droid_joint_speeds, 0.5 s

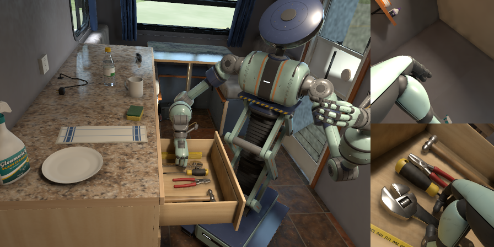R joints 19 40 -31 111 48 -70 -7, 477 -187 7, -6 -5 -100, 71 70 -8, 15, tips 17 26 106, 18 68 108, 6 43 74, -10 40 66. L joints 36 34 19 118 75 -58 73, 538 300 550, 35 -93 13, -90 -37 -21, 96, tips 15 12 123, 21 -106 124, 4 -106 125, -13 -107 122. Torso joints 340. Camera 1340 406 858, -71 -49 -51, -61 79 9

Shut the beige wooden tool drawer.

[0.28, 0.03, 0.12, 0.28, 0.19, -0.45, 0.21, 0.85, 0.000, 0.000, 0.000, 0.000, 0.000, 0.000, 0.000, 0.000, 0.000, 0.000, 0.000, 0.000, 0.01, 0.00, 0.00, 0.00, 0.00, 0.00, 0.00, 0.00, 0.000, 0.000, 0.000, 0.000, 0.000, 0.000, 0.000, 0.000, 0.000, 0.000, 0.000, 0.000, -0.002]
